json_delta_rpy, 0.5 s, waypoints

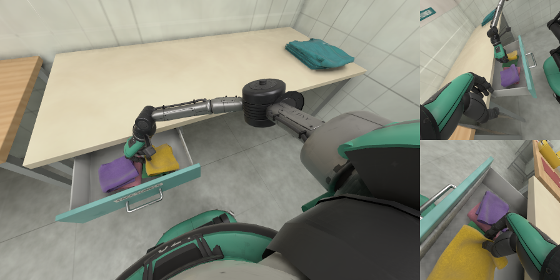R 456 89 729, 0 -15 -99, 4 99 -15, 3, tips 17 34 125, 22 52 126, 9 52 126, -13 48 121, -28 49 110. L 398 445 941, 4 -10 -99, -46 88 -10, 37, tips 15 -21 125, 21 -72 125, 4 -73 126, -12 -72 121, -27 -75 109. Base. Head -23 49. Camera 132 -30 1265, 49 -26 -83, -39 -92 6

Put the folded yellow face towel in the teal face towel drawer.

{"right": {"position": {"x": 1.0, "y": 2.4, "z": -3.2}, "rotation": {"roll": 2.1, "pitch": 0.0, "yaw": 0.0}, "grip": 0.00, "thumb": {"thumb_x": 3.0, "thumb_y": 38.5, "thumb_z": -18.2}, "index": {"index_x": -3.9, "index_y": -21.0, "index_z": -10.1}, "middle": {"middle_x": -3.7, "middle_y": -12.9, "middle_z": -6.3}, "ring": {"ring_x": 0.0, "ring_y": -0.2, "ring_z": -0.1}, "little": {"little_x": 0.1, "little_y": 0.0, "little_z": 0.0}}, "left": {"position": {"x": -0.3, "y": -0.1, "z": 0.0}, "grip": 0.39, "thumb": {"thumb_x": -0.1, "thumb_y": 0.5, "thumb_z": -0.2}, "index": {"index_x": 0.1, "index_y": -0.5, "index_z": 0.2}, "middle": {"middle_x": 0.2, "middle_y": -0.6, "middle_z": -0.5}, "little": {"little_x": -0.5, "little_y": -0.2, "little_z": -0.4}}}
